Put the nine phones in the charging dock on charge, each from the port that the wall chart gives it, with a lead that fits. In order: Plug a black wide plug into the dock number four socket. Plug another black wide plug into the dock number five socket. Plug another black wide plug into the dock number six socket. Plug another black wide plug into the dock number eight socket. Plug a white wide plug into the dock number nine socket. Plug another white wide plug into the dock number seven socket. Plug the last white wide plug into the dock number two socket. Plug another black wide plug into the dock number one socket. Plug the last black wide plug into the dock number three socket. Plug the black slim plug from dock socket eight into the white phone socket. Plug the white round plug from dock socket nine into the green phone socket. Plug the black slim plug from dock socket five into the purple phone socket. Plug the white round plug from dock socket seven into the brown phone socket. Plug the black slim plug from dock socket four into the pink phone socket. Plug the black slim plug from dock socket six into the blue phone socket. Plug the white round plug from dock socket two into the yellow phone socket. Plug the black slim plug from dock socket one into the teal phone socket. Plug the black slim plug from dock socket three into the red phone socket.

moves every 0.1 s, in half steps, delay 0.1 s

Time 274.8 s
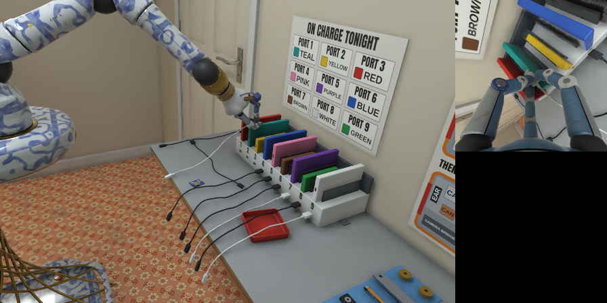C528 R527608505562571533437571468011t500495644i516507646m484507647e422516491

Ri503503500m498503500
Rt500492502i500502500m501502500
Rt500496501i498500500m502500500
hold
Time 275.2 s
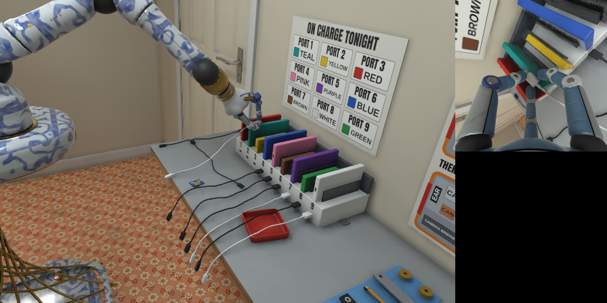C528 R527608505562571533437571469024t500483646i519510646m482510647e422516491

R498500499t500500501i500500501
Rt500504500i496498500m504498500
Rm504498500
Rt500505500i495498500m505498500
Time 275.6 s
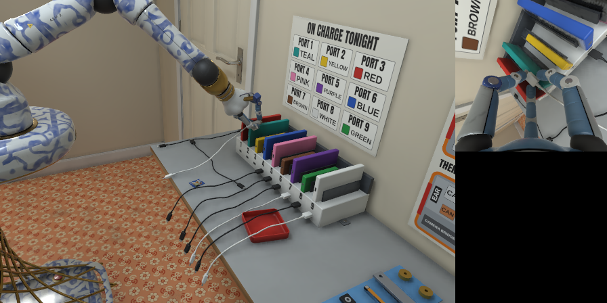C528 R527608505562571533437571469019t500484646i516509647m485509647e422516491

Rt500504500i499500500m501500500
Rt500504500
Rt500505500i500500499
hold
